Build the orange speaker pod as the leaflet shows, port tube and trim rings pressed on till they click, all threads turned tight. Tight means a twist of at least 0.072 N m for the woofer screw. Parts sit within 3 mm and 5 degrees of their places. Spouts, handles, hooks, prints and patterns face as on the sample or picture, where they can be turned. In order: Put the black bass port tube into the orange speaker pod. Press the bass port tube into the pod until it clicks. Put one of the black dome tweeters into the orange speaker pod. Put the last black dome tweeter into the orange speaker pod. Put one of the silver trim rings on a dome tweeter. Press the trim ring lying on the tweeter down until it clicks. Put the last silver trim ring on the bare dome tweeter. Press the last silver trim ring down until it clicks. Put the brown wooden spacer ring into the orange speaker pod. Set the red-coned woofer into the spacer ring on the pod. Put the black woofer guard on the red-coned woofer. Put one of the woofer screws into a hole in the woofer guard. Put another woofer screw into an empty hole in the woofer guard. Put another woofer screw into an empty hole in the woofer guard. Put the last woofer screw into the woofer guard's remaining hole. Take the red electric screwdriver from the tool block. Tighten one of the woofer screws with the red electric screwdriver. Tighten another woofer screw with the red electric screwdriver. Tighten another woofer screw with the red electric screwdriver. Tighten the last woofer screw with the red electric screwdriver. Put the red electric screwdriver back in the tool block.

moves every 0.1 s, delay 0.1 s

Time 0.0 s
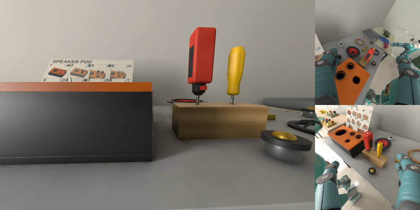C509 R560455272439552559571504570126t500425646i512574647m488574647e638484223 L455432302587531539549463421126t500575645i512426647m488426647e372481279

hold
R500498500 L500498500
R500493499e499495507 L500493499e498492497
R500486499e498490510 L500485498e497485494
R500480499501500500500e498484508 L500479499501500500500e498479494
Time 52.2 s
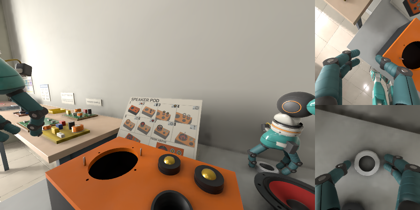C509 R599569333504598520598500480074t500454645i512545647m488545647e618495251 L425522303495595529599501513035t500527646i512475647m488475647e366463244

Rt500512500i500488500m500488500
Ri500488500m500492500
Rt500505499i500497499m500496499
Rt500511497i500494498m500493498
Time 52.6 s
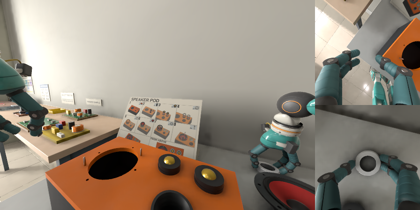C509 R599569333504598520598500480054t500464646i512534647m488536647e618495251 L425522303495595529599501513035t500527646i512475647m488475647e366463244

Rt500517496i500491498m500489498
R500498500i500490498
R498490500t500516497i500488498m500486498
R494481500501499500500
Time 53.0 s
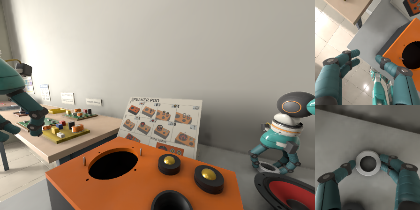C509 R599569333504598520598500480052t500466645i512535646m488536647e618495251 L425522303495595529599501513035t500527646i512475647m488475647e366463244

R480477498502497500500
R465479495502494500500
R455480494503493499500
R452481494504492499500
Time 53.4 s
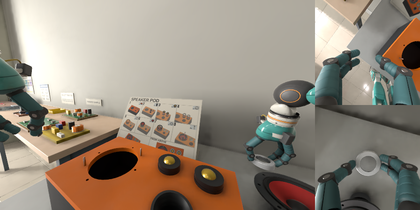C509 R590560332503597523599500484052t500466645i512535646m488536647e619492251 L425522303495595529599501513035t500527646i512475647m488475647e366463244

R450483493504491500500
R450483493503491500500
R451482491503492500500
R451482489502492500500
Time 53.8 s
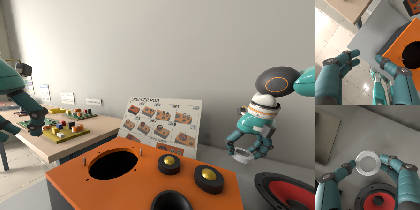C509 R569552329501596529600500497052t500466645i512535646m488536647e616490255 L425522303495595529599501513035t500527646i512475647m488475647e366463245

R451482487501492500500
R452482486500491500500
R453482483499491499500
R454482481498492499500
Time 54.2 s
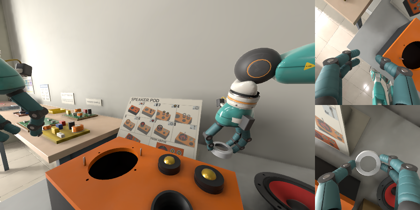C509 R548544324498595531600499509052t500466645i512535646m488536647e610489261 L425522303495595529599501513035t500527646i512475647m488475647e366463245

R455482479497492500500
R456483478496491500500
R456482477495491499500
R457483477495492499500
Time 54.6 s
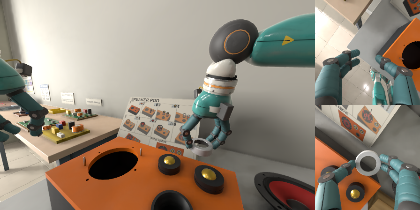C509 R528536315495596527598499522052t500466645i512535646m488536647e599486269 L425522303495595529599501513035t500527646i512475647m488475647e366463245

R459486478496493500500
R463491480496493500500
R477502488
R491511495499498500500
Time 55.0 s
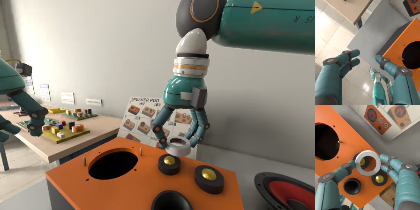C509 R510530306493598520594500533052t500466645i512535646m488536647e586483276 L425522303495595529599501513035t500527646i512475647m488475647e366463245

R499510499
R500504500
hold
hold
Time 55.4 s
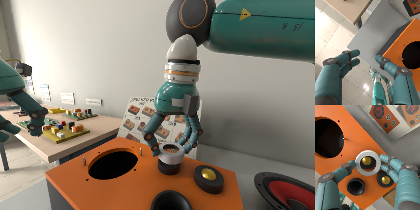C509 R508533304493598519594500534052t500466645i512534646m488536647e585485277 L425522303495595529599501513035t500527646i512475647m488475647e366463244

R498503499500500499500
R496506499500500498500
R496506499500500498500
R498506499
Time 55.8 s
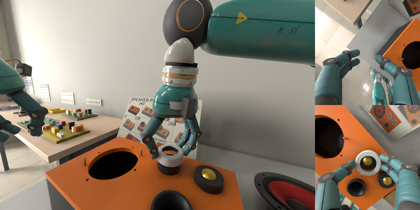C509 R507535304495598519594498534052t500466645i512534646m488536647e583485277 L425522303495595529599501513035t500527646i512475647m488475647e366463244

R500506500
R501506500
R500507500
R500508500
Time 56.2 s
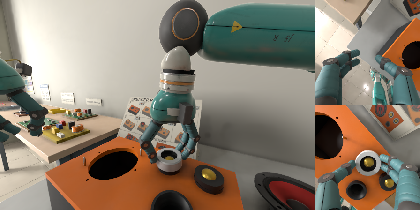C509 R507537304495598519594498534052t500466645i512534646m488536647e583487277 L425522303495595529599501513035t500527646i512475647m488475647e366463244

R500506500
hold
hold
Rt500512498i500491499m500490499
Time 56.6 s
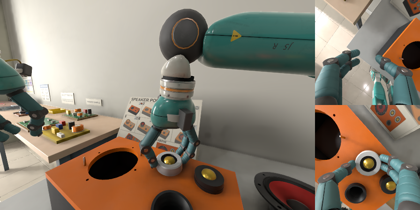C509 R507539304495598519594498534052t500466645i512535646m488536647e583488277 L425522303495595529599501513035t500527646i512475647m488475647e366463244

Rt500504500i500497500m500496500
Rt500499500i500501500m500501500
Rt500498500i500502500m500502500
R500500500t500497500i500503500m500503500
Rt500497500i500503500m500503500
Ri500503500
Rt500497500i500502500m500501500
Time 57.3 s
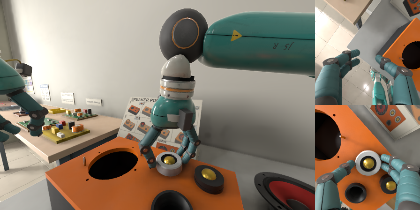C509 R507539304495598519594498534060t500461645i512538647m488539647e583488277 L425522303495595529599501513035t500527646i512475647m488475647e366463244

R500499500499500500500t500498500
R500495501495500498500
R500491502491500497500t500504500i500496500m500496500
R499490502488500496500t500512500i500488500m500488500
R500491502487500496500t500512500i500488500m500488500
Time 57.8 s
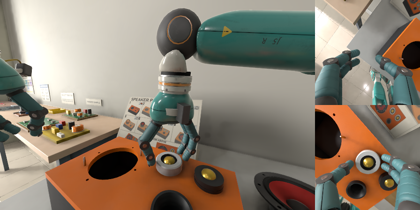C509 R507537304498599512594498535062t500460645i512539647m488539647e580486278 L425522303495595529599501513035t500527646i512475647m488475647e366463244

R500494501492500497500t500512500i500488500m500488500
Rt500502500i500499500m500498500
Rt500505499i500496499m500495499
R500500500500500500500t500503500i500496500m500496500
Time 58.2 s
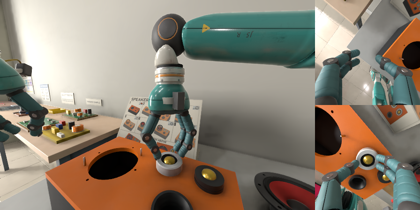C509 R507535304502600500594498535037t500473646i512527647m488527647e576484279 L425522303495595529599501513035t500527646i512475647m488475647e366463244

Rt500505500i500495500m500494500
Rt500504500i500496500m500495500
Rt500503499m500497499
Rt500501500i500499500m500499500
Rt500504499i500497499m500497499
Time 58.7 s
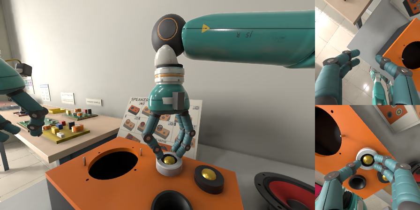C509 R507535304502600500594498535026t500478645i512522646m488521646e576484279 L425522303495595529599501513035t500527646i512475647m488475647e366463244

Rt500514495i500488496m500488496
Rt500499500i500499500m500500501
R500501500t500502500i500498500m500498500
R500504500t500494503i500503502m500504502
R500506500
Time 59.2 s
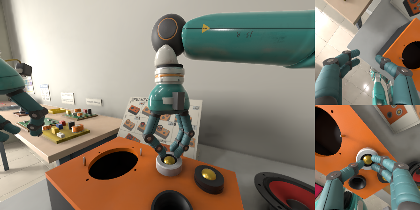C509 R507535304502600500594498535017t500483644i512517645m488517646e576484279 L425522303495595529599501513035t500527646i512475647m488475647e366463244

R500507500
R500507500
R500509500
R500510500t500498501m500501501
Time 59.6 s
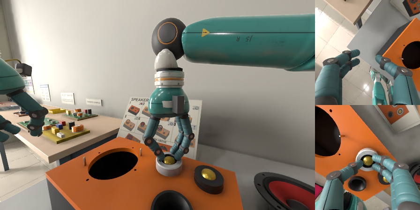C509 R507536304502600501594498535019t500482645i512518646m488518646e576485279 L425522303495595530599501513035t500527646i512475647m488475647e366463245

R500511500
Ri500500501m500501501
Rt500497502
Rm500502501
hold
R501511500t500496502m500502502
R501513500
R501514500t500495502
R501516500
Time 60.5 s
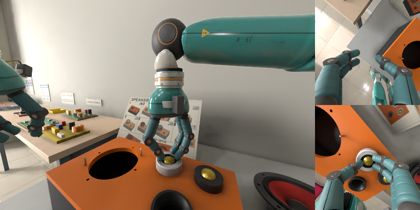C508 R507535306502600501594498535019t500482645i512519646m488518646e577484282 L426522304495595529599501514035t500527646i512475647m488475647e367462246

hold
R500516501t500495503
Rt500494503m500503502
Ri500500502
hold
Rt500493503
Rm500503502
Rt500491503i500501501m500504502
R501503500t500490503i500502501m500506502
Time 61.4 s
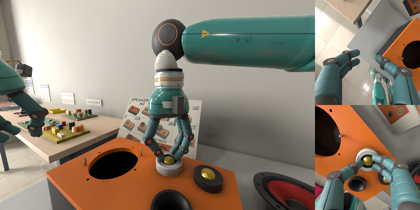C508 R507536307502600501594498535019t500482645i512518647m488518646e576484282 L425522304495595529599501514035t500527646i512475647m488475647e367462246

R501485500499501500500i500501501m500505502
R509470499501503500500t500482501i500511500m500515501
R521464496503505500500t500484498i500517499m500516499
R537478492504507499500t500482498i500524499m500521498e535476488
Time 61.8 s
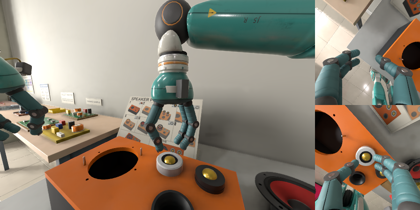C509 R512523303502600502594498533039t500469648i512523647m488527648e580476279 L427517301495595530599501514035t500527646i512475647m488475647e369458242

R548496491504508499500t500487498i500520499m500517498e546483482
R553507491504509500500t500492499m500511499
R553511490504509500500
R553508490505509499500
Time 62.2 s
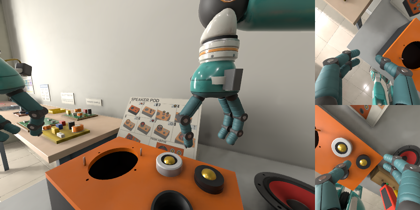C509 R530526300503600508598496520074t500453645i512545646m488545647e596475272 L425522303495595529599501513035t500527646i512475647m488475647e366463244

R553508490505509499500
R553509491504510499500
R552510491504510499500
R553510491504509499500
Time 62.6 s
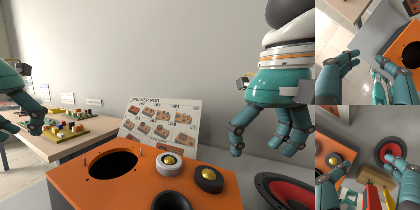C509 R554529296506599515600494505076t500453645i512546646m488546647e616475257 L425522303495595530599501513035t500527646i512475647m488475647e366463244

R553509490504509499500
R553509490504509499500
R552509490504509499500
R553508491504509499500
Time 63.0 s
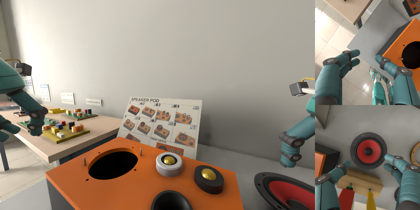C509 R577533292509597521599493491076t500453645i512546646m488546647e630472237 L425522303495595530599501513035t500527646i512475647m488475647e366463244

R553509491503509499500
R553509491503509499500
R553508491503510499500
R553508491502510499500
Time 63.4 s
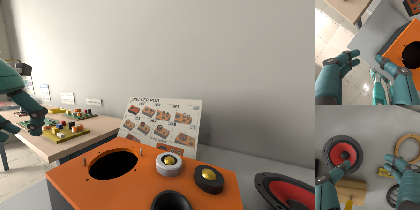C509 R600536288513596524597492477076t500453645i512546646m488546647e636465217 L425522303495595530599501513035t500527646i512475647m488475647e366463244

R552509491502509499500
R552509491502509499500
R553508491502510499500
R553508492501510499500
